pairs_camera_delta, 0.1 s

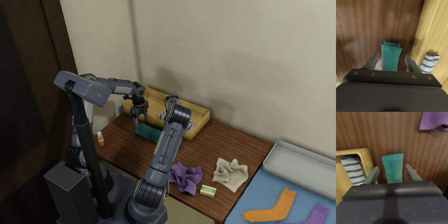R 33 124 1901, 5 78 63, -57 54 -62, 76. L -155 51 2010, 5 77 63, 57 -54 62, 76. Base. Camera 1376, -5 -78 -63

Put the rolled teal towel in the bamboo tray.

R: position x=+0 y=+15 z=+12 rotation rx=+2.4 ry=+1.0 rz=-1.4 grip=+10 | L: position x=+1 y=+16 z=+11 rotation rx=+2.0 ry=+0.8 rz=-1.2 grip=+10 | base forward=+0 left=+0 turn_left=+0.0
